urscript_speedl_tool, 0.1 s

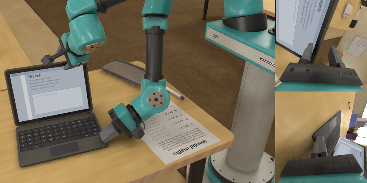R -87 608 742, -79 55 -29, -51 -84 -19, 0. L -219 435 917, -48 66 58, -40 -75 53, 47. Camera 1271, 1 52 86, 100 -2 0

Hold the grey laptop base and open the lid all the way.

speedl(in_tool([0.000, 0.000, 0.000, 0.00, 0.00, 0.00]), a=5) # right
rq_move(254) # right
speedl(in_tool([-0.010, 0.004, 0.010, 0.00, 0.00, 0.00]), a=5) # left
rq_move(126) # left
